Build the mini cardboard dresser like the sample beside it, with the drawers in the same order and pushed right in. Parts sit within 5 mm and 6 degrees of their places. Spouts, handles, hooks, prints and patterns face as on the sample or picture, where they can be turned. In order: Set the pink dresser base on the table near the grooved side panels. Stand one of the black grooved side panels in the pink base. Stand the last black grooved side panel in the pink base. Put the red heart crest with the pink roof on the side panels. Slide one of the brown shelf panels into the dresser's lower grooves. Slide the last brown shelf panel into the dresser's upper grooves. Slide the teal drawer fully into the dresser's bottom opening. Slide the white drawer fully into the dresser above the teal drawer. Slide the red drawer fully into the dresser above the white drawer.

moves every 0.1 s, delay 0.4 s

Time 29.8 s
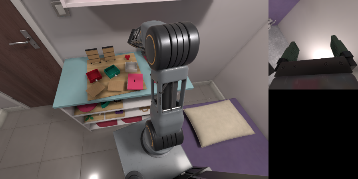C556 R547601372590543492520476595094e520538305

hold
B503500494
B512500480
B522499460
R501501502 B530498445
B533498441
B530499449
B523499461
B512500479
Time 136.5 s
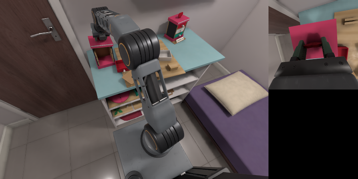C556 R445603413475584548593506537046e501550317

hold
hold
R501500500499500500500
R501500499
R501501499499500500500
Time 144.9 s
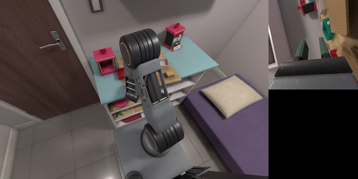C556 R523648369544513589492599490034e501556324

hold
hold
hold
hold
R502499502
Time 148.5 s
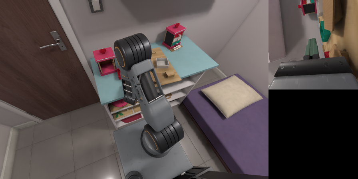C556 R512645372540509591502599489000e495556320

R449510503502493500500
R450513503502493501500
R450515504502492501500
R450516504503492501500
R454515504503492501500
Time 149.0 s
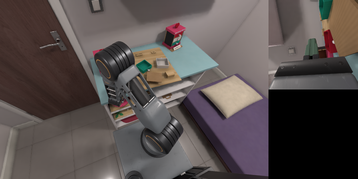C556 R481647374528505596502600494000e481562314

R459514503502492501500
R472510503501494500500
R484506502
R494502501500498500500
hold
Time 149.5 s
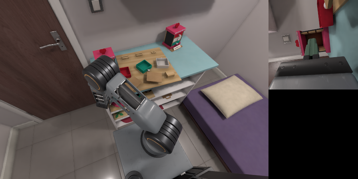C556 R459654375516501599500600499000e470574312

hold
R501500500
hold
R500497500
R500491500e500491500
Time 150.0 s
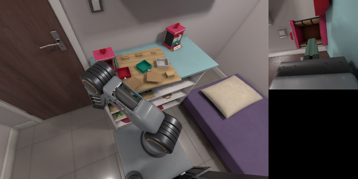C556 R452657376511501599500600499000e469576312

R500483500e499483500
R500478500e499479501
R500480500e499480500
R500486500e499486500
hold
hold
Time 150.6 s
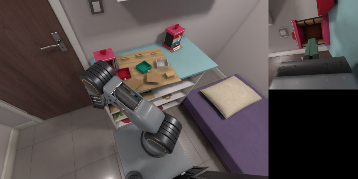C556 R452656376511501599500600499000e469575312

hold
hold
R501499500
R502499500500501500540
R506500500500501500540
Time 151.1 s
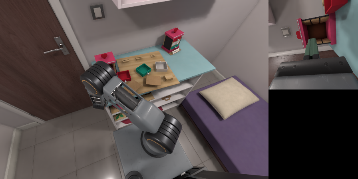C556 R452657376511501599500600499000e469576312

R514501500499502500540
R530500499498503500540
R544498497498505500536
R552495495497505500500
R555493493497506500500
R556493492497506500500
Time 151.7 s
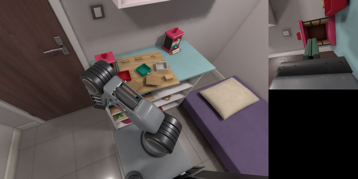C556 R459657376514502599500600498014e471574313

R555495492498506500500
R555498492498505500500
R556501493498505500500
R555505494498505500500
R555509495498505500500
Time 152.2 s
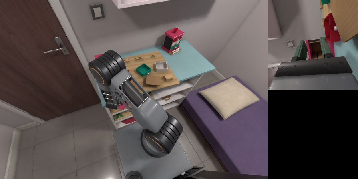C556 R484654372522507597500600493041e481566319

R554514497498504500500
R553518498498504500500
R548520500498504500500
R541519500498503500500
R527514500499502500500
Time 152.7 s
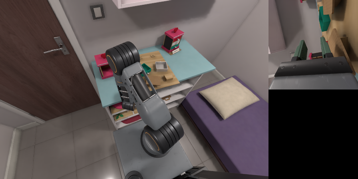C556 R516657369531511595499599489041e495568332

R515508500
hold
hold
hold
hold
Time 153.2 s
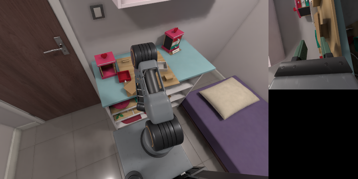C556 R534665369535513593498599487041e512577343

R501501500
R502501500
R503503504
R505504509
R506506514499500499500
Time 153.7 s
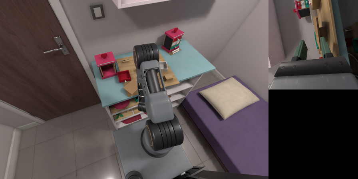C556 R534666369535513593498599487041e512577343

R507507516
R505505513
R503503507
R501501503
R500500501
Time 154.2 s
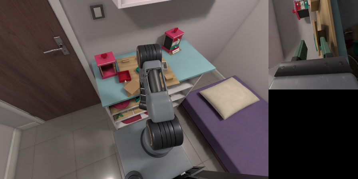C556 R537668374535513593499599486041e516579345

hold
R500500500500500500460
R500500500
hold
hold
hold
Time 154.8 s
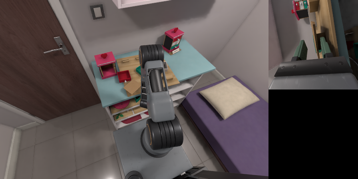C556 R537669376535514593499599486041e518579345

hold
hold
hold
hold
hold
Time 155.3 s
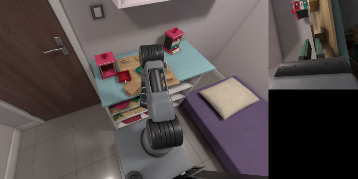C556 R537669376535514593499599486006e518579345

R500499500
R499492502
R497484504500499500500
R487480504501498501500
R475480502501497501500
R462481501502495500500
R454482499502494500500
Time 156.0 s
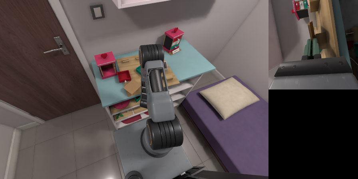C556 R537666377535514593499599486003e518575343

R450485498502493500500
R448487498502493500500
R447491499502492500500
R447495498502492501500
R447499497503491501500
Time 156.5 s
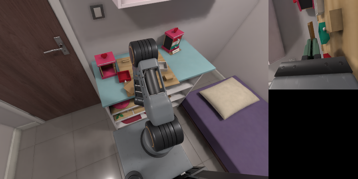C556 R520657377527512595499599488003e502566334

R447503497503491500500
R447507498503490500500
R447510498502490501500
R449514499502490501500
R450517500503490500500
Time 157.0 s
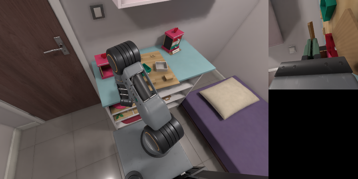C556 R492654376513507599500600493003e486566324

R454518501503490500500
R459517502502491501500
R472512502501494501500
R485507501501496500500
R494503501
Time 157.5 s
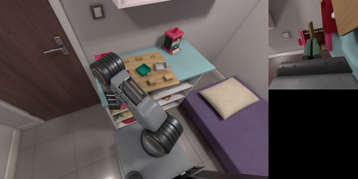C556 R465661375496502600501600498003e473577319

R499501500
hold
hold
R505500508
R510501514500501500500
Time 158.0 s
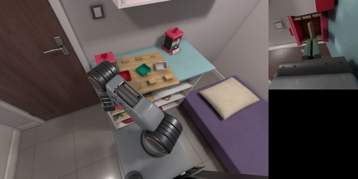C556 R455666376488500599500600500003e470582319

R509501516
R504500513
R499499513
R496500515
R494500518
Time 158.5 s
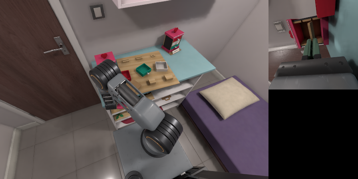C556 R457666381489500599500600500003e473582322

R492499519
R492499521
R492500523
R492500523
R491500523
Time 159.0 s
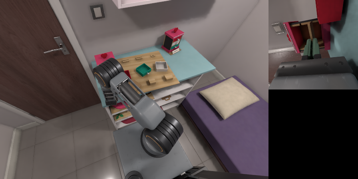C556 R455666389489500599500600500003e475583325

R491499523
R492500523
R492500523
R492499522
R492499522
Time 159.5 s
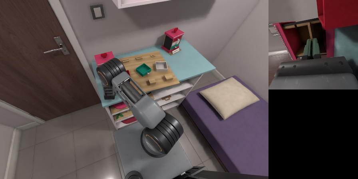C556 R450666401489500599500600500003e477586329

R492499522
R491499522
R492499522
R492499522
R493499521
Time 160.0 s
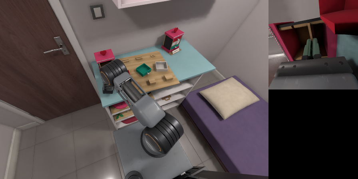C556 R446666412489501599500600499003e478591331

R494499516
R496499510
hold
hold
hold
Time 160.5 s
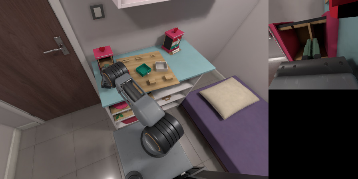C556 R442666422489501599500600499003e479596334

hold
R499499503
R498499506
R496499511
R494499516
R493499520
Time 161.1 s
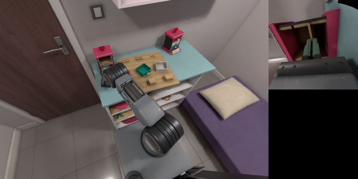C556 R442666423489501599500600499003e479597334

R492499522
R493499520
R493498518
R495498513
R497498508502500500500
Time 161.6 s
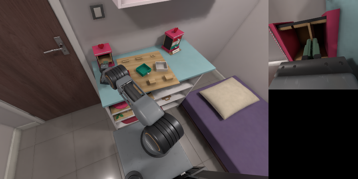C556 R439666432489501599500600499003e480604336

hold
hold
R500498501
hold
hold
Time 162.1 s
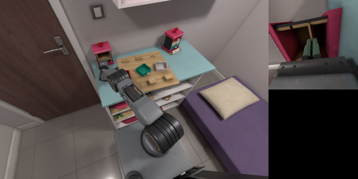C556 R436666437489501599500600499003e481610336

R499498502
R499498503
R499498504
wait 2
R499498503
R499498504
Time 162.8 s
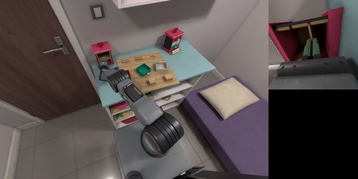C556 R436666438489501599500600499003e481611337

R498498505
hold
R498498505
hold
hold
R499499503
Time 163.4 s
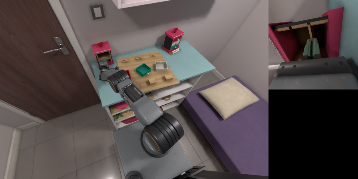C556 R436666439488500599500600500003e481612337

R500500501500500500519
hold
R500500501
hold
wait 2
R501500498500500500519
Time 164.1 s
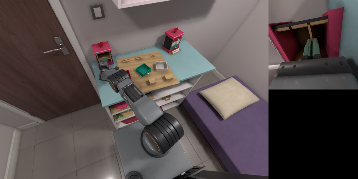C556 R436666438488501599500600499004e481611337

R502501494
R505499488
R511495477499497500500
R517490468499493500500
R523482466499489499500
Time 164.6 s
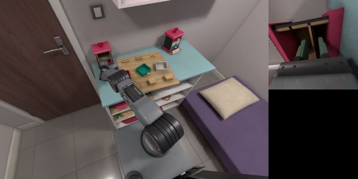C556 R436666437488500599500600500040e481611337

R528477469498486499500
R531475469498485499500
R534476468498486499500
R534478467498487499500
R535480466498488500500
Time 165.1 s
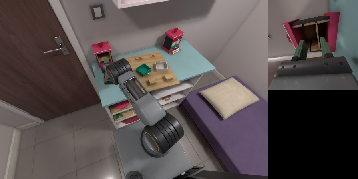C556 R446659422474502596501600498041e486587336

R536483465498489500500
R536485465499489499500
R536487464499489499500
R537489463499489499500
R538492463499489499500
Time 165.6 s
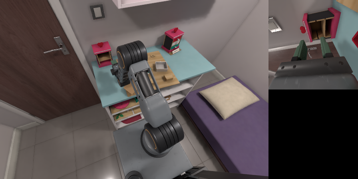C556 R464648405452506588503600494041e501566333

R539495463499489500500
R539499463499488500500
R538503463498488499500
R538510464498488499500
R538516465499487499500
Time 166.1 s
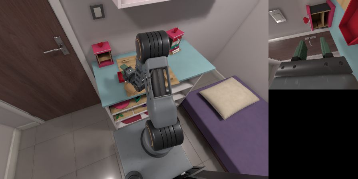C556 R484643385436509577505600493041e519555329

R535526469498486499500
R531534473498486499500
R524540481498487499500
R518541488499488499500
R510532494499492499500
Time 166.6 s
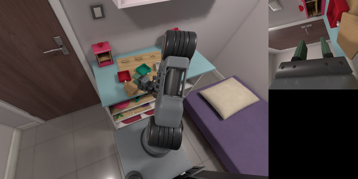C556 R503649367421512560508599491041e541558332

R505519497499496499500
hold
R501502500
R500500501500500500500
hold
